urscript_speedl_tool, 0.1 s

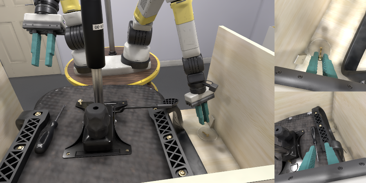R -292 236 516, -4 75 -66, -100 -6 -1, 28. L 281 567 605, 27 94 -22, -91 17 -38, 14. Camera 645, -1 56 83, 100 2 0

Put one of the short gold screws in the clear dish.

speedl(in_tool([0.000, 0.000, 0.000, 0.00, 0.00, 0.00]), a=5) # right
rq_move(191) # right
speedl(in_tool([0.000, 0.012, 0.018, -0.12, -0.01, -0.04]), a=5) # left
rq_move(254) # left
